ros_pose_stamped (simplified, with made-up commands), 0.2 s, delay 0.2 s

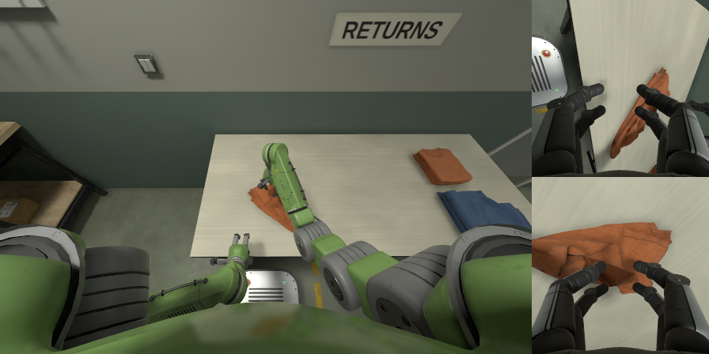R 504 -34 137, -1 0 -100, 69 73 -1, 37, tips 19 -27 147, 18 26 147, -18 26 147, -18 -27 146. L 253 92 127, 56 -1 -83, 83 0 56, 45, tips 19 30 147, 18 -31 147, -18 -30 147, -18 31 147. Base. Head 0 57. Camera 102 1 872, 54 0 -84, 0 -100 0
right_pose: {position: {x: 0.5045, y: -0.0344, z: 0.1366}, orientation: {x: -0.371, y: -0.929, z: 0.002, w: 0.002}}
right_gripper: {position: 0.0373}
right_thumb: {thumb_x: 0.0187, thumb_y: -0.0268, thumb_z: 0.1466}
right_index: {index_x: 0.0184, index_y: 0.0265, index_z: 0.1466}
right_middle: {middle_x: -0.0184, middle_y: 0.0263, middle_z: 0.1466}
right_ring: {ring_x: -0.0184, ring_y: -0.0268, ring_z: 0.1463}
left_pose: {position: {x: 0.2530, y: 0.0916, z: 0.1269}, orientation: {x: 0.678, y: 0.673, z: 0.204, w: 0.213}}
left_gripper: {position: 0.0452}
left_thumb: {thumb_x: 0.0187, thumb_y: 0.0302, thumb_z: 0.1469}
left_index: {index_x: 0.0184, index_y: -0.0310, index_z: 0.1467}
left_middle: {middle_x: -0.0184, middle_y: -0.0303, middle_z: 0.1466}
left_ring: {ring_x: -0.0184, ring_y: 0.0308, ring_z: 0.1469}
base: {forward: 0.0000, left: 0.0000, turn_left: 0.000}
head: {pan: -0.001, tilt: 1.001}

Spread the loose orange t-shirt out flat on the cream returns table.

right_pose: {position: {x: 0.5277, y: -0.0022, z: 0.1293}, orientation: {x: -0.501, y: -0.865, z: 0.001, w: 0.002}}
right_gripper: {position: 0.0362}
right_thumb: {thumb_x: 0.0187, thumb_y: -0.0258, thumb_z: 0.1466}
right_index: {index_x: 0.0184, index_y: 0.0266, index_z: 0.1466}
right_middle: {middle_x: -0.0184, middle_y: 0.0270, middle_z: 0.1467}
right_ring: {ring_x: -0.0184, ring_y: -0.0271, ring_z: 0.1463}
left_pose: {position: {x: 0.2529, y: 0.0917, z: 0.1269}, orientation: {x: 0.678, y: 0.673, z: 0.203, w: 0.213}}
left_gripper: {position: 0.0454}
left_thumb: {thumb_x: 0.0187, thumb_y: 0.0303, thumb_z: 0.1468}
left_index: {index_x: 0.0184, index_y: -0.0307, index_z: 0.1467}
left_middle: {middle_x: -0.0184, middle_y: -0.0302, middle_z: 0.1466}
left_ring: {ring_x: -0.0184, ring_y: 0.0309, ring_z: 0.1469}
base: {forward: 0.0000, left: 0.0001, turn_left: 0.000}
head: {pan: -0.001, tilt: 0.999}
